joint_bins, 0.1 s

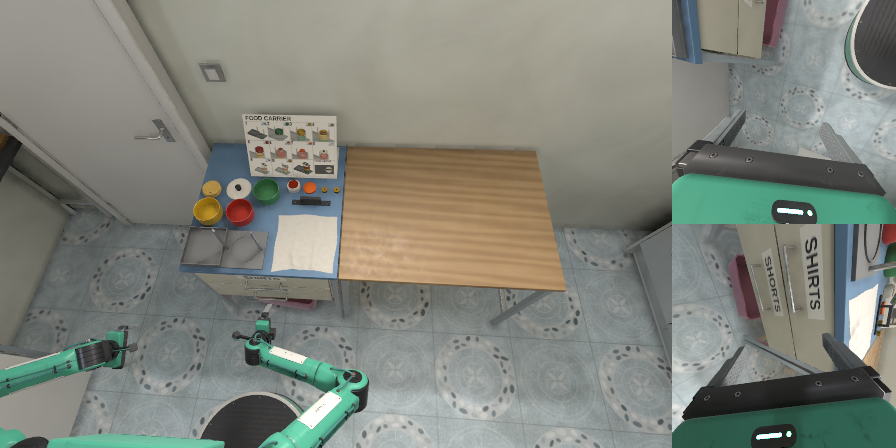R joints 39 35 -86 105 -2 -70 -1, 537 -124 167, 68 0 -73, 73 -1 68, 110. L joints 60 77 -94 136 42 -66 -20, 404 329 304, 31 0 -95, -95 0 -31, 110. Torso joints 746. Base. Camera 241 -475 1625, 45 7 -89, 5 -100 -5

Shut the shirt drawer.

129 136 128 139 135 125 126 254 128 128 128 128 128 128 128 254 128 128 128 128
